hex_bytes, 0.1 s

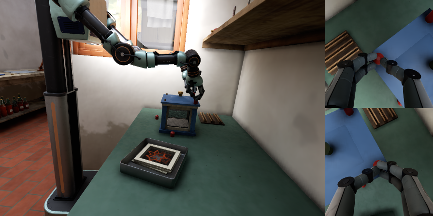R 203 198 929, 27 88 40, 86 -3 -51, 0, tips 0 -7 142, 12 4 143, -12 8 145. L 216 202 1119, 35 88 -33, -71 2 -70, 6, tips 0 11 145, 12 -12 146, -12 -13 147. Base. Camera 437, 2 28 96, 100 -7 0

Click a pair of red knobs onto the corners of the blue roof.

8218097AD800800800FFF8008008008008008008008008008287F97BF800800800FAE8008247FE8007E58028007E1800800800800
